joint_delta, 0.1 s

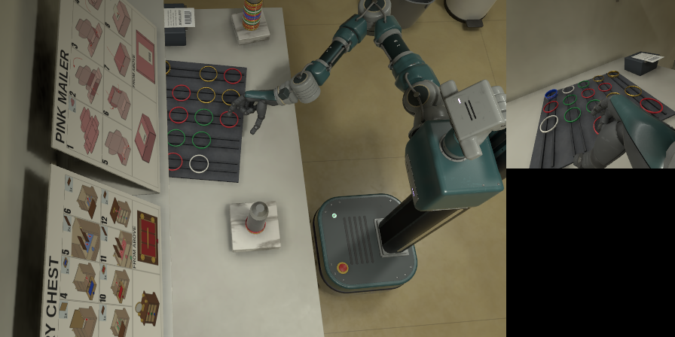R joints 46 79 -59 127 25 -51 128, 543 -244 91, 50 53 -68, 72 -70 -1, 51, tips 15 1 124, 15 92 126, 6 44 74, -10 40 66, -22 39 59. Torso joints 622. Base. Camera 687 458 1514, -11 -36 -93, -99 10 8

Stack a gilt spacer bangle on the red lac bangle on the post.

R495510514485493438542500t500500500i500500500m500500500r500500500l500500500
